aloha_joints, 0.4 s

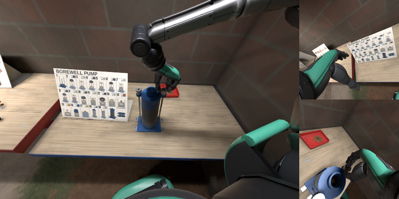R joints 141 36 -128 117 103 -102 154, 412 -209 1035, 0 1 -100, 2 -100 -1, 26, tips 15 26 124, 24 67 125, 5 67 126, -10 43 56, -22 42 51. L joints 91 62 -39 120 79 -110 47, 426 248 1210, 0 0 -100, -100 0 0, 96, tips 15 12 123, 21 -106 124, 4 -106 125, -13 -107 122, -28 -104 102. Torso joints 255. Base. Head -20 40. Camera 129 -28 1308, 64 -26 -72, -34 -94 4
[1.586, 1.081, -0.672, 2.090, 1.379, -1.912, 0.823, 1.00, 0.015, 0.012, 0.123, 0.021, -0.106, 0.124, 0.004, -0.106, 0.125, -0.013, -0.107, 0.122, -0.028, -0.104, 0.102, 2.461, 0.627, -2.234, 2.045, 1.793, -1.776, 2.682, 0.27, 0.015, 0.026, 0.124, 0.024, 0.067, 0.125, 0.005, 0.067, 0.126, -0.010, 0.043, 0.056, -0.022, 0.042, 0.051, 0.255, 0.000, 0.000, 0.000, -0.349, 0.699]

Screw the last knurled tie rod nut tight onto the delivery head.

[1.585, 1.080, -0.673, 2.091, 1.377, -1.912, 0.824, 1.00, 0.015, 0.012, 0.123, 0.021, -0.106, 0.124, 0.004, -0.106, 0.125, -0.013, -0.107, 0.122, -0.028, -0.104, 0.102, 2.501, 0.984, -2.197, 2.372, 1.327, -1.541, 1.920, 0.32, 0.015, 0.024, 0.124, 0.024, 0.068, 0.125, 0.005, 0.069, 0.126, -0.010, 0.041, 0.059, -0.022, 0.041, 0.054, 0.255, 0.000, 0.000, 0.000, -0.349, 0.699]
